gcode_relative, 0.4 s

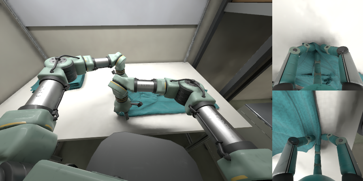R 378 138 15, 1 0 -100, -90 43 -1, 22, tips 0 -16 144, 17 10 146, -18 10 146. L 591 214 15, 0 0 -100, 100 -4 0, 17, tips 0 18 145, 13 -8 144, -14 -8 144. Base. Camera 105 17 502, 70 13 -70, 19 -98 0

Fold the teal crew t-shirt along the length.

T1 G91 G1 X0.0 Y0.0 Z0.5 A0.0 B0.0 C0.0 S34.1
T1 M100 (thumb) 0.0 -7.1 1.5
T1 M100 (middle) -0.9 1.0 0.5
T2 G91 G1 X-0.3 Y-0.1 Z-2.4 A0.0 B0.0 C0.0 S19.3
T2 M100 (thumb) 0.0 3.6 2.8
T2 M100 (index) 6.3 -3.9 4.1
T2 M100 (middle) -5.8 -3.8 4.1
